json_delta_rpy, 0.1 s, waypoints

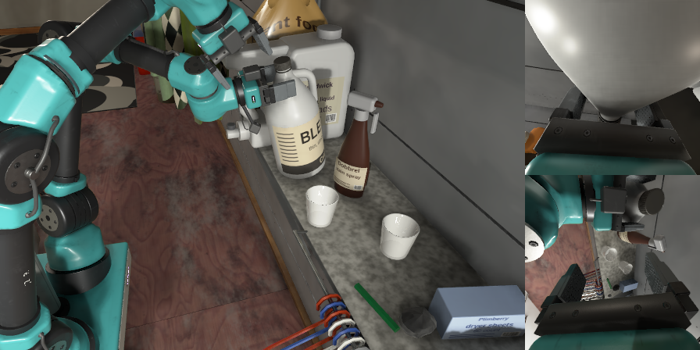R 516 -13 346, 50 19 -85, 83 19 53, 94. L 630 81 267, 98 -1 18, 0 100 10, 75. Camera 400 -736 609, 17 79 -59, 98 -21 1

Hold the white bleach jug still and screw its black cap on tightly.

{"right": {"position": {"x": -26.6, "y": -28.6, "z": 0.7}, "rotation": {"roll": 0.2, "pitch": -0.2, "yaw": 0.0}}, "left": {"position": {"x": 27.8, "y": 10.5, "z": -5.6}, "rotation": {"roll": -2.2, "pitch": 6.7, "yaw": 0.4}, "grip": 0.74}}
